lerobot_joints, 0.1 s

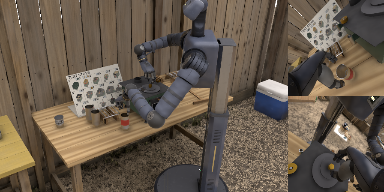R joints 46 65 -59 121 108 -85 -80, 318 -221 985, -2 0 -100, -64 77 1, 32, tips 15 23 124, 24 70 125, 6 70 125, -10 40 66, -22 39 59. L joints 34 23 -62 102 33 -62 13, 468 -17 863, 0 0 -100, -64 77 0, 72, tips 15 -3 124, 24 -90 125, 6 -90 125, -10 -40 66, -21 -40 59. Torso joints 780. Base. Camera 214 1640 1836, 7 -88 -46, -100 -8 1
{"right_j1.pos": 46.2, "right_j2.pos": 65.4, "right_j3.pos": -58.5, "right_j4.pos": 120.9, "right_j5.pos": 107.9, "right_j6.pos": -84.6, "right_j7.pos": -80.5, "right_grip.pos": 33, "right_thumb_x.pos": 15.0, "right_thumb_y.pos": 23.4, "right_thumb_z.pos": 124.1, "right_index_x.pos": 23.7, "right_index_y.pos": 70.4, "right_index_z.pos": 125.0, "right_middle_x.pos": 6.4, "right_middle_y.pos": 70.1, "right_middle_z.pos": 125.0, "right_ring_x.pos": -10.0, "right_ring_y.pos": 39.6, "right_ring_z.pos": 65.7, "right_little_x.pos": -21.6, "right_little_y.pos": 39.2, "right_little_z.pos": 59.2, "left_j1.pos": 34.5, "left_j2.pos": 23.1, "left_j3.pos": -61.5, "left_j4.pos": 101.7, "left_j5.pos": 33.3, "left_j6.pos": -61.7, "left_j7.pos": 12.8, "left_grip.pos": 75, "left_thumb_x.pos": 14.7, "left_thumb_y.pos": -3.3, "left_thumb_z.pos": 124.3, "left_index_x.pos": 23.7, "left_index_y.pos": -90.0, "left_index_z.pos": 125.1, "left_middle_x.pos": 6.4, "left_middle_y.pos": -90.5, "left_middle_z.pos": 125.0, "left_ring_x.pos": -9.7, "left_ring_y.pos": -40.3, "left_ring_z.pos": 66.2, "left_little_x.pos": -21.0, "left_little_y.pos": -39.6, "left_little_z.pos": 59.2, "t1.pos": 779.8, "forward.pos": 0.0, "left.pos": 0.0, "turn_left.pos": 0.0}

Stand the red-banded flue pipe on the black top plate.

{"right_j1.pos": 46.2, "right_j2.pos": 65.4, "right_j3.pos": -58.5, "right_j4.pos": 121.0, "right_j5.pos": 107.9, "right_j6.pos": -84.6, "right_j7.pos": -80.5, "right_grip.pos": 33, "right_thumb_x.pos": 15.2, "right_thumb_y.pos": 23.4, "right_thumb_z.pos": 124.2, "right_index_x.pos": 23.7, "right_index_y.pos": 70.5, "right_index_z.pos": 125.0, "right_middle_x.pos": 6.4, "right_middle_y.pos": 70.6, "right_middle_z.pos": 125.0, "right_ring_x.pos": -10.0, "right_ring_y.pos": 40.6, "right_ring_z.pos": 66.4, "right_little_x.pos": -21.4, "right_little_y.pos": 39.3, "right_little_z.pos": 59.2, "left_j1.pos": 34.2, "left_j2.pos": 23.2, "left_j3.pos": -61.5, "left_j4.pos": 101.4, "left_j5.pos": 33.3, "left_j6.pos": -61.2, "left_j7.pos": 12.6, "left_grip.pos": 75, "left_thumb_x.pos": 14.6, "left_thumb_y.pos": -3.3, "left_thumb_z.pos": 124.1, "left_index_x.pos": 23.6, "left_index_y.pos": -90.2, "left_index_z.pos": 125.1, "left_middle_x.pos": 6.3, "left_middle_y.pos": -90.1, "left_middle_z.pos": 124.8, "left_ring_x.pos": -9.8, "left_ring_y.pos": -40.3, "left_ring_z.pos": 66.2, "left_little_x.pos": -20.7, "left_little_y.pos": -39.6, "left_little_z.pos": 59.4, "t1.pos": 779.7, "forward.pos": 0.0, "left.pos": 0.0, "turn_left.pos": 0.0}
